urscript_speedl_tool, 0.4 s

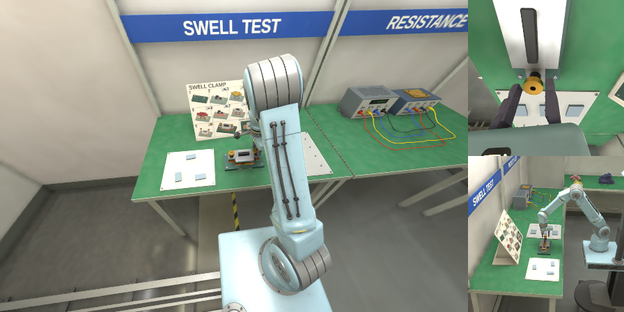R 103 557 531, -1 100 -1, -35 0 94, 40. Base. Head -8 50. Camera 635, 0 76 65, 100 0 0

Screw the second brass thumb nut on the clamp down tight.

speedl(in_tool([0.036, -0.017, 0.000, 0.01, -0.01, -2.07]), a=5)
rq_move(112)
set_base([0.000, 0.000, 0.000])
set_head([0.00, 0.00])
